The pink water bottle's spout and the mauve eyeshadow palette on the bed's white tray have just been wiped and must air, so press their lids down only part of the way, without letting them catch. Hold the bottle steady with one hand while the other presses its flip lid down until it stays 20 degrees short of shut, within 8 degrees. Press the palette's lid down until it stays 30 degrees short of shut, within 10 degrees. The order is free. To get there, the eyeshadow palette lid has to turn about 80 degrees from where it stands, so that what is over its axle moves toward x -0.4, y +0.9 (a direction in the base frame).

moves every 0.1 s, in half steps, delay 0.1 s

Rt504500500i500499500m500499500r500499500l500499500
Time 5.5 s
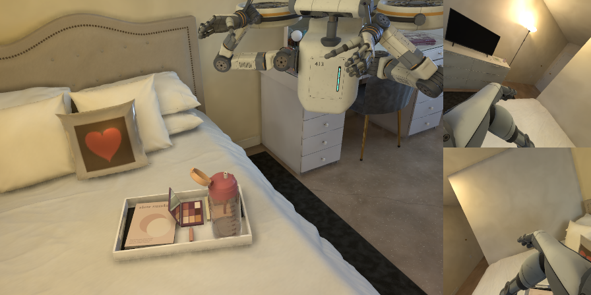C532 R491575566482539410406468505096t515488623i521606624m504606625r487607622l472604602e494620635 L580584497410536476476503597096t515512623i521394624m504394625r487393622l472396602e664614516

Rt516507501i501500500m500487501r500491502l499492504
Rt515517502i501487503m500487501r499487503l499491504
Rt512529503i501487503m499487500r498487502l499495503
Rt507530501i500487503m500488500r499487501l500496502
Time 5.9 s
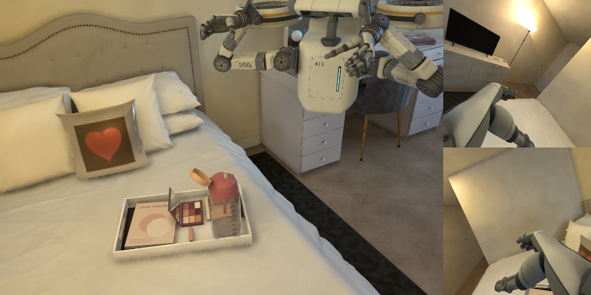C532 R491575566482539410406468505074t531505626i522595627m504593626r486594624l471596606e494620635 L580584497410536476476503597096t515512623i521394624m504394625r487393622l472396602e664614516

Rt505533496i500487501m500489500r500487500l501495502
Rt505532492i499486501m500490500r501487500l502493502
Rt504531489i499489500m500490500r501487499
Rt502528485i499491500m500491500r501488498l501498501
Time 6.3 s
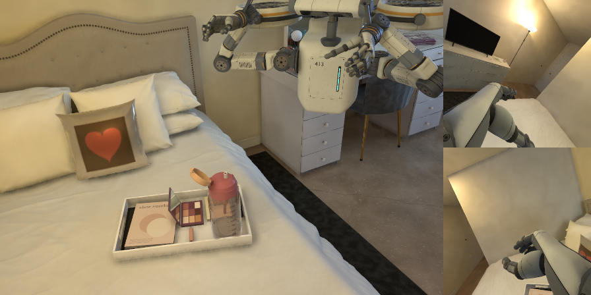C532 R491575566482539410406468505025t537541621i522581628m504581626r487580624l472590608e494620635 L580584497410536476476503597096t515512623i521394624m504394625r487393622l472396602e664614516

Rt500526482i500494499m500491499r501491498l500499501
Rt498524480i500496499m500491499r500494498l500499500
Rt497520478i500497499
Ri500496499l500501500
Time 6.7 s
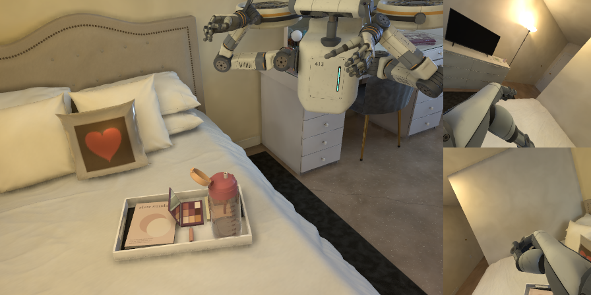C532 R491575566482539410406468505000t536577596i521573627m504568625r487568622l473586610e494620635 L580584497410536476476503597096t515512623i521394624m504394625r487393622l472396602e664614516

Rt498506491i500496499l499505499
Rt498504496i500496498l499505499 Lt500501499i500498499
Rt501502496l500501500 Lt500508497i500491496m500495498r500498499
Rt508502493i500498499 Lt499515492i500484491m500490494r500492495l499495497
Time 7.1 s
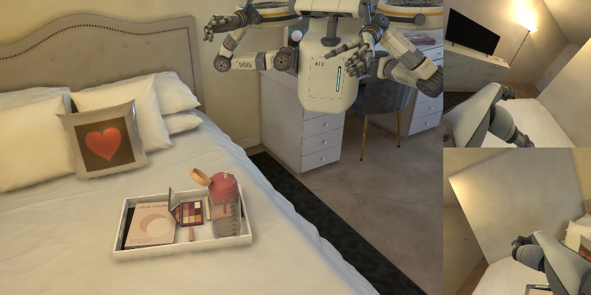C532 R491575566482539410406468505000t537582590i521568625m504567625r487568621l472591608e494620635 L580584497410536476476503597096t515514622i521393624m504393625r487393621l472396602e664614516

Lt501520487i500479485m500482487r500485490l499489492
Rt508503493 Lt501517487i500484488m500482486r500483488l498483485
Rt507503493 Lt500510491i500490490l499487488
Rt506503492 Lm500493495r500492494
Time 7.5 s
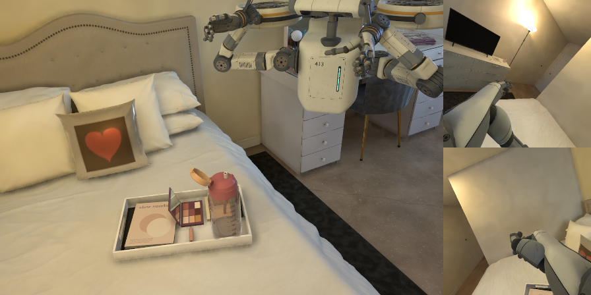C532 R491575566482539410406468505000t548585580i521567625m504567625r487568621l472589609e494620635 L580584497410536476476503597096t516535609i521373610m504372610r487375609l470380590e664614516

Rt505503492 Lt499501498i500498497r500494495l499496495
Rt503503492 Lt500500499l499497496
R500502500 L500502500
R500510500t500501496e500510500 L500510500e500510500
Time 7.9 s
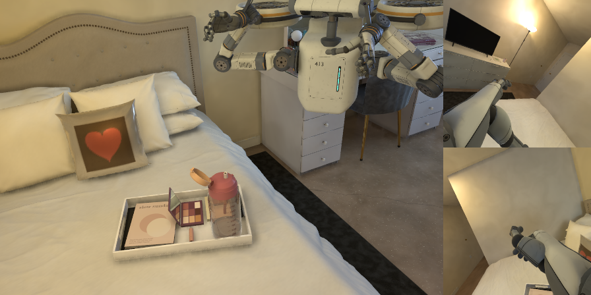C532 R491575566482539410406468505000t553588571i521567625m504567625r487568621l472589609e494620635 L580584497410536476476503597096t515536606i521371607m504370609r487369605l470378587e664614516

R500520500e500520500 L500520500e500520500
R500528500t499500498e500528500 L500528500e500528500
R500536500e500536500 L500536500e500536500
R500544500t500501499e500544500 L500544500e502542501
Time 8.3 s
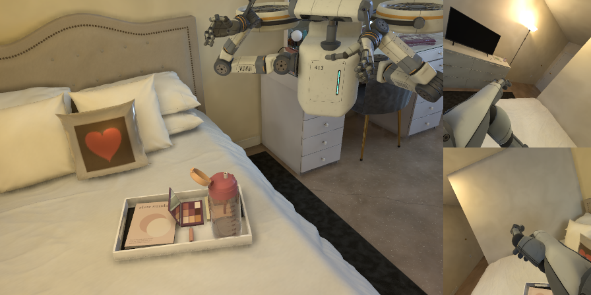C532 R491580566482539410406468505000t552589568i521567625m504567625r487568621l472589609e494624635 L580589497410536476476503597096t515536606i521371607m504370608r487369604l470377586e664618516

R500552500t502501500e500552500 L500552500e502548501
R500550500t503501500e500552500 L500550500e502550501
R500548500e500548500 L500546500e500546500
R500544500t501501500e500544500 L500542500e500544500
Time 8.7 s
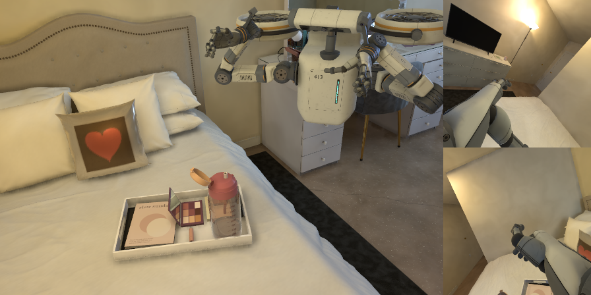C532 R491593566482539410406468505000t554590568i521567625m504567625r487568621l472589609e494638635 L580601497410536476476504597096t515536606i521371607m504370608r487369604l470377586e665631516

R500544500e500544500 L500546500e500546500
R500540500e500540500 L500542500e500542500
R500538500e500538500 L500538500e500538500
R500536500e500536500 L500534500e500536500
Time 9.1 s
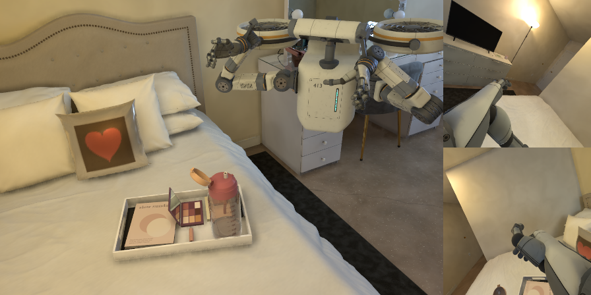C532 R491602566482539410406468505000t555591568i521567625m504567625r487568621l472589609e494647635 L580610497410536476476504597096t515536606i521371607m504370608r487369604l470377586e665640516

R500540500e500540500 L500540500e500540500
R500540500e500540500 L500540500e498540499
R500534500e500534500 L500534500e500534500
R500530500e500530500 L500530500e500530500
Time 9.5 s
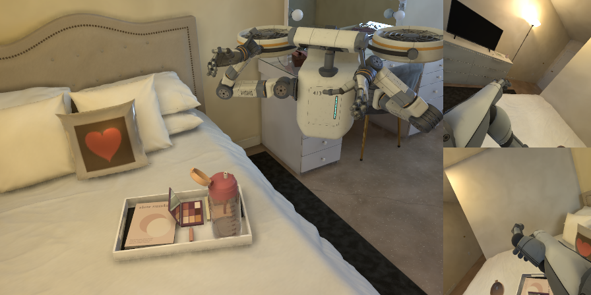C532 R491609566482539410406468505000t554591568i521567625m504567625r487568621l472589609e494654635 L580618497410536476476503597096t515536606i521371607m504370608r487369604l470377586e665647516

R500532500e500532500 L500532500e500532500
R500532500e500530500 L500532500e500532500
R500538500e500538500 L500538500e500538500
R500538500e500538500 L500540500e500538500
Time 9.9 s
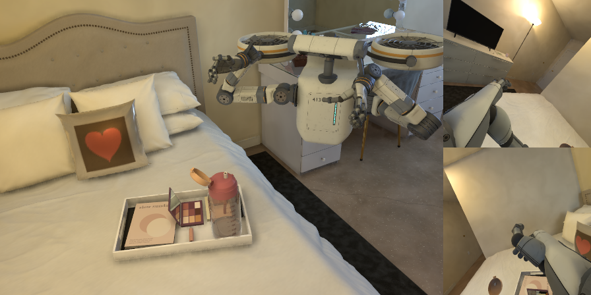C532 R491617566482539410406468505000t554591568i521567625m504567625r487568621l472589609e494661635 L580625497410536476476504597096t515536606i521371607m504370608r487369604l470377586e665654516

R500534500e500534500 L500534500e500534500
R500532500e500532500 L500532500e500532500
R500530500e500530500 L500530500e497530501
R500536500e500536500 L500536500e500536500
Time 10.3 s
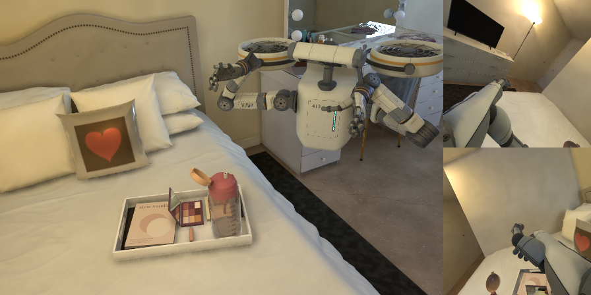C532 R491624566482539410406468505000t555591568i521567625m504567625r487568621l472589609e494669635 L580633497410536476476504597096t515536606i521371607m504370608r487369604l470377586e665662516

R500538500e500538500 L500538500e500538500
R500538500e500538500 L500538500e500538500
R500538500e500538500 L500538500e500538500
R500534500e500534500 L500534500e497534501
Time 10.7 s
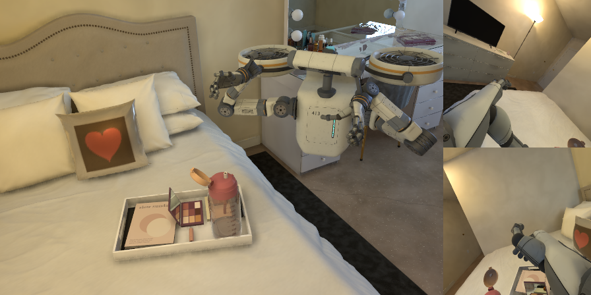C532 R491634566482539410406468505000t555591568i521567625m504567625r487568621l472589609e494679635 L580642497410536476476504597096t515536606i521371607m504370608r487369604l470377586e665672516

R500526500e499524502 L500526500e496530500
R500516500 L500516500e498520499
Le498508499
hold
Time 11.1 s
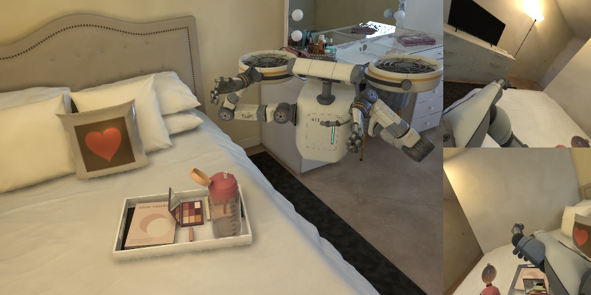C532 R491638566482539410405468505000t554591568i521567625m504567625r487568621l472589609e494683635 L580646497410536476476503597096t515536606i521371607m504370608r487369604l470377586e664676516

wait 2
L500502500
L498504499
R493502486502498501500 L483518499501506503500
R487504472504494500500 L465536499500512504500
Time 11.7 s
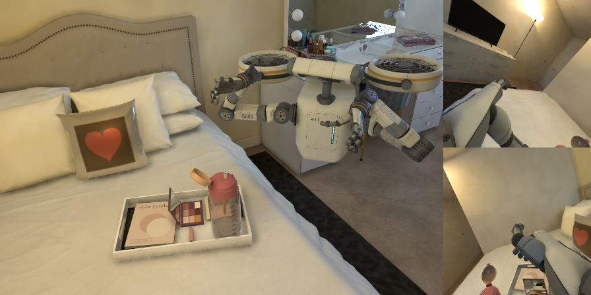C532 R491638566482539410406467505000t554591568i521567625m504567625r487568621l472589609e494682635 L580647497410536477476503597096t515536606i521371607m504370608r487369604l470377586e664678516

R478506457506492501500 L446554497502516505500
R475508449508490502500 L435564499502518505500
R472512445508490502500 L428572498501518507500
R470514445506492501500 L427574497501520507500
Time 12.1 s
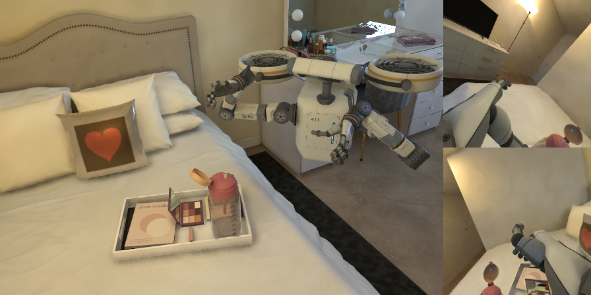C532 R486639556488544411406467496000t554591568i521567625m504567625r487568621l472589609e494681635 L567659497406533489489502599096t515536606i521371607m504370608r487369604l470377586e659689515

R471516447504492500500 L429572496501520507500e478552505
R473516448504492500500 L431570497501518507500e477548507
R471518447506492501500 L428574498501518507500e472550509
R471518447506494501500 L429574496502518505500
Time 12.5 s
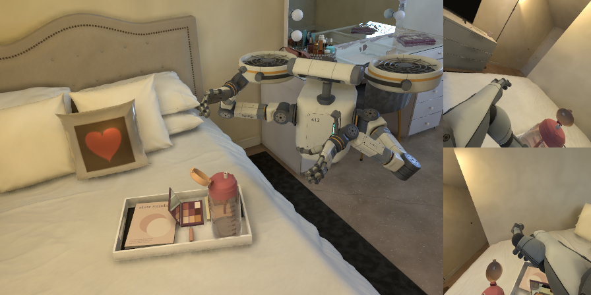C532 R480643544493548413406467489000t555591568i521567625m504567625r487568621l472589609e493677634 L551674497404528503504501600096t515536606i521371607m504370608r487369604l470377586e654700517

R471520447504494500500 L429572496502518505500
R471520447504494502500 L428570498501518507500
R473522448504492502500 L428570498501516507500
R474522451504492500500 L428570498502516505500
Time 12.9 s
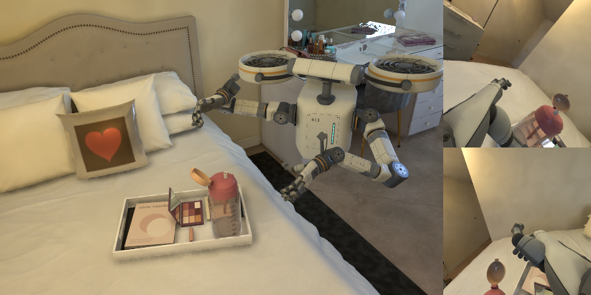C532 R474647532497552415407467483000t554591568i521567625m504567625r487568621l472589609e493671632 L535690497404523517518500598096t515536606i521371607m504370608r487369604l470377586e645710520

R473522453504494500500 L430568499501510503500e448522513
R475520453504494500500 L431564501e441524519
R479518460504496502500 L438554505e443524522
R483516466504496502500 L447546506e450520523
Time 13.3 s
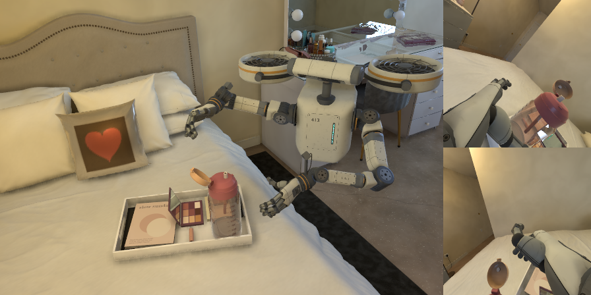C532 R468652521502555417409467476000t554591568i521567625m504567625r487568621l472589609e494664628 L519705497405521524524500597096t515536606i521371607m504370608r487369604l470377586e633715524

R490512478 L468526503e469510514
R496504494 L491508500
L501502498
hold
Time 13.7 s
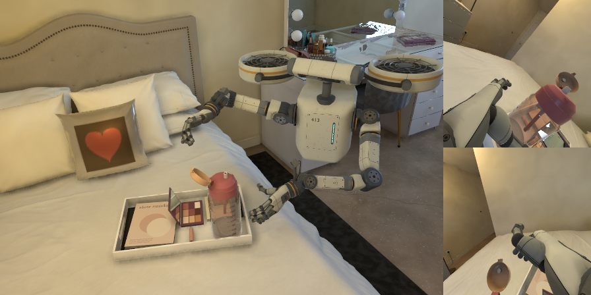C532 R467654518503557418409467474000t554591568i521567625m504567625r487568621l472589609e494662626 L514710498405521523524500597096t515536606i521371607m504370608r487369604l470377586e629716525

hold
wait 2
L501498498
hold
hold
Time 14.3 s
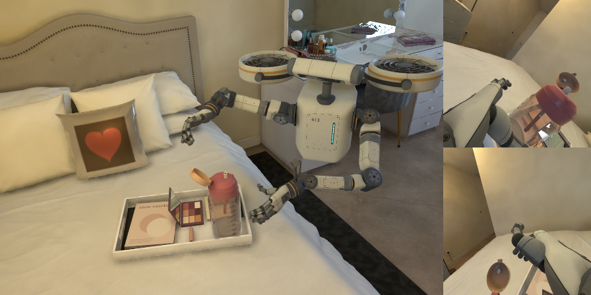C532 R467654518503556417409467475000t555591568i521567625m504567625r487568621l472589609e494662627 L514710497405521523524500597096t515536606i521371607m504370608r487369604l470377586e629716525

hold
R495508491502498501500 L477508507
R488514483504494500500 L450514512
R481520478504492500500 L430516518
R479522475506492501500 L422512521499500502500e427482524
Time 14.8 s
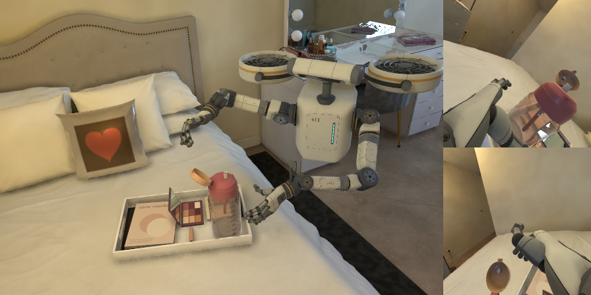C532 R465656515505558419410468471000t555591568i521567625m504567625r487568621l472589609e494660624 L506712499405521523524500597096t515536606i521371607m504370608r487369604l470377586e620716529

R477522474506494501500 L426508521e433468517
R479518475504494500500 L438504515e442466517
R481516478504494500500 L450500512e450470517
R482514481504496502500 L463500509e463474514
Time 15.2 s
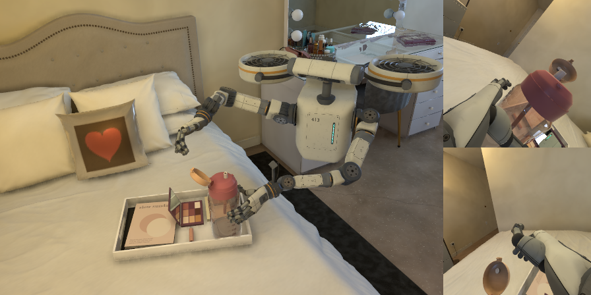C532 R460661510509562422412469465000t554591568i521567625m504567625r487568621l472589609e494657619 L491714503405520524524500597096t515536606i521371607m504370608r487369604l470377586e606709533

R490508489 L480500504e479486508
Le494496504
R500500500500500500500
hold
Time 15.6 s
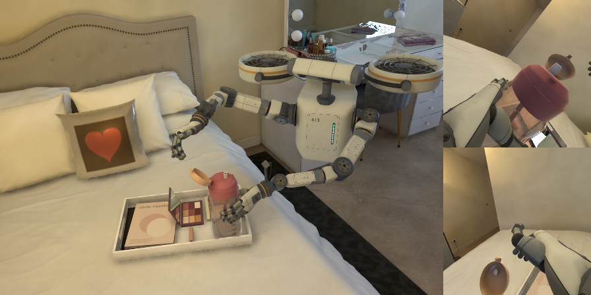C532 R459662508510563423412469463000t554591568i521567625m504567625r487568621l472589609e494657617 L488713504405520523524500597096t515536606i521371607m504370608r487369604l470377586e604707534

L499500502
Li500499500
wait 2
L499500502
Li500501501
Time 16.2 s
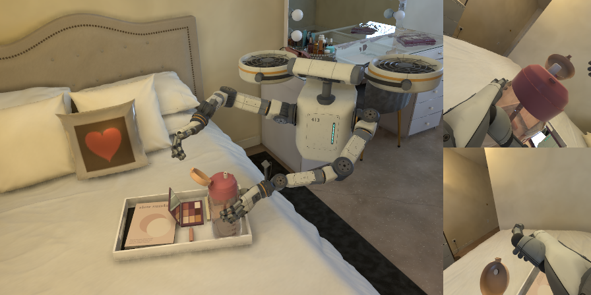C532 R459662508510563423412469463000t555591568i521567625m504567625r487568621l472589609e494657617 L487714504405520523524500597096t515536606i521369606m504370608r487369604l470377586e604707534

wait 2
Li500501501
hold
R498500499t500499501l501500500 Lt500497503i500502501m500505504r500505504l502505506
R495502491503496499500 Lt500489509m500513510r500512510l502512511
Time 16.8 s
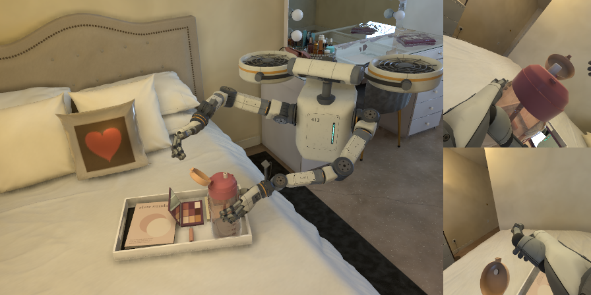C532 R459662508510563423412469463000t555591568i521567625m504567625r487568621l472589609e494657617 L487714504405520523524500597096t515536606i521370607m504370609r487369604l470377586e604707534

R492506479504494500500 Lt500488510r500512510l502512511
R488512468506494501500 Lt500490507m500512508r500512509l500502502
R485518465506492501500 Lt500499502m500512507r500513508l500496496
R485524467505492503500 Lt500502498i500502502m500501500r500499499l500496497
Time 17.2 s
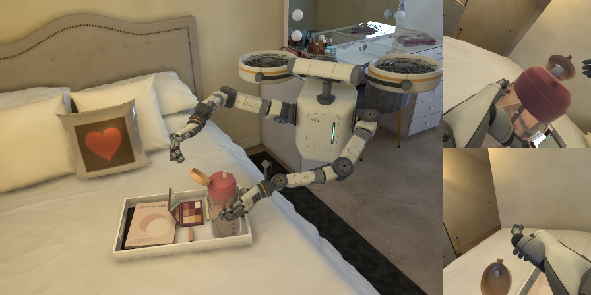C532 R457664503513566426414470458000t555590569i521567625m504567625r487568621l472589609e495655610 L487713504405521523524500597096t515526616i521372608m504382619r487383616l472388596e604707534

R487528472505492503500 Lt500501498i500503502r500496497
R492528474504492500500 Lt500496502i500507505m500502500r500499499l499501500
R496530476504494500500 Lt500493504i500507505m500505502r500502501l500501500
R502528481504496500500 Lt500493503i500506504m500506502
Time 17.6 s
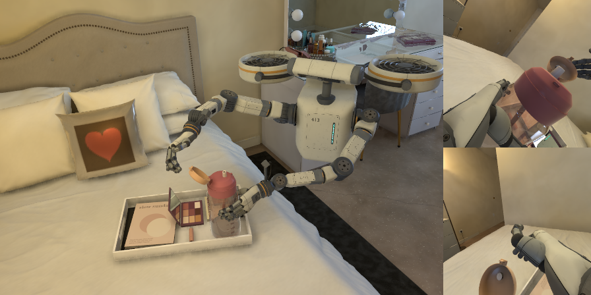C532 R455671497518569430417472451000t555590569i521567625m504567625r487568621l472589609e495657602 L487713504405521523524500597096t515524616i521377612m504384619r487383616l472387595e604707534

R505526485504496502500 Lt500492503i500505503m500506502r500502501l500502502
R508522486504496502500 Li500504502m500506502l500500501
R511518490 Lt500495502i500503502m500507503
R506510496500498500500 Lt500496502i500503502m500507503r500501501l500501501
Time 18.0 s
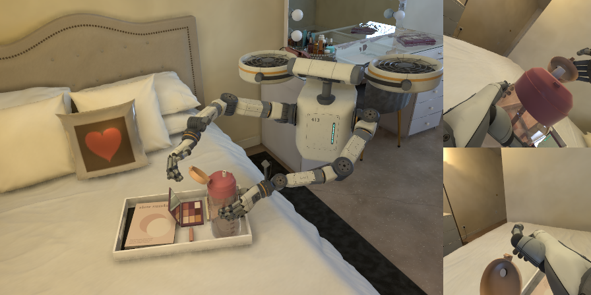C532 R456676493519571432419473448000t555590569i521567625m504567625r487568621l472589609e495658599 L487714504405521523524500597096t515518618i521383616m504386621r488385617l472387596e604707534

R501504498 Lt501495502i500503502m500508503l500501501
Lt501492503i500504502m500509502r500502501
Lt501490503i500504502m499509502r500503501
R501500503 Lt501489504i500504502m499509502
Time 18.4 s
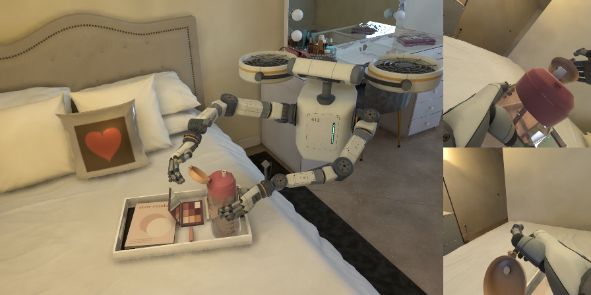C532 R457677493520571432419473448000t555590569i521567625m504567625r487568621l472589609e495659599 L487714504405520523524500597096t515518619i521386618m505387622r488387618l472387596e604708534

R513500510502500501500 Lt501488504i500504502m499510502
R527498519 Lt501485504i500505502
R539482525497494505500 Lt500483505i500506503m500511503
R545466527494484513500 Lt500483504i500507503r500502501
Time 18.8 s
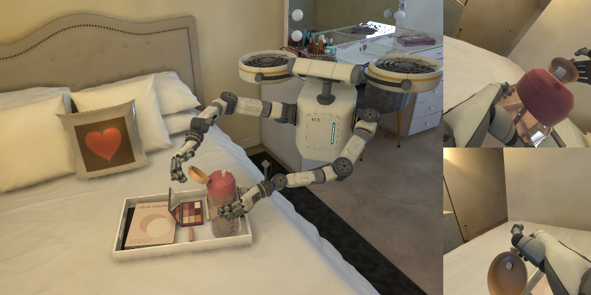C532 R460677495519571433419472448000t555590569i521567625m504567625r487568621l472589609e495657603 L487713504405520523524501597096t515518619i521387618m504388623r488388618l472387596e604708534

R553462529492478518500 Lt500482504
R558468527492478518500i500497500 L498500499
R564478529492478518500i501496500
R565490532492478518500 Li500507503m499511502r500503501
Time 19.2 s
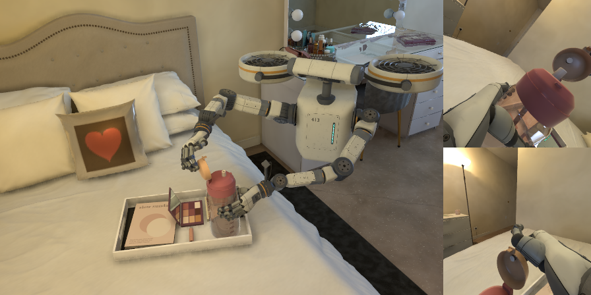C532 R472669502520570431433458438000t555590569i521567625m504567625r487568621l472589609e493659616 L487713504405520523524500597096t515517620i521387619m504388623r488389619l472387596e604707534

R557502529491478516500
R550512525492480514500i500501500
R540518518495486511500i499502500
R529518513497490507500
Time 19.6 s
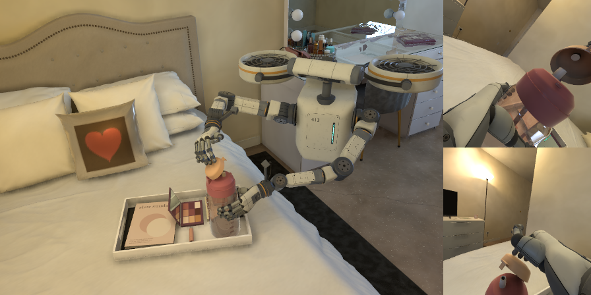C532 R483669507522568430447448433000t555590569i522565625m504567625r487568621l472589609e492665623 L487713504405520523524500597096t515517620i521387619m504388623r487389619l472387596e603707534

R520516509498494504500
R515512507i500501500
R510508502
hold
